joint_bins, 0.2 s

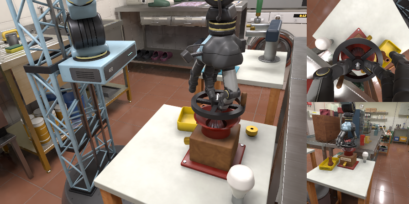R joints 50 28 30 107 -18 50 -136, 618 -277 1041, 0 0 -100, -57 82 0, 28, tips 0 -27 175, 30 95 176, 0 24 177, -30 95 177. Torso joints 519. Camera 647 -838 1357, -31 81 -50, 95 31 -8

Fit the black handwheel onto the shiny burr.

128 128 128 128 128 128 128 46 128 117 131 128 128 128 128 144 134 128 128 128 128
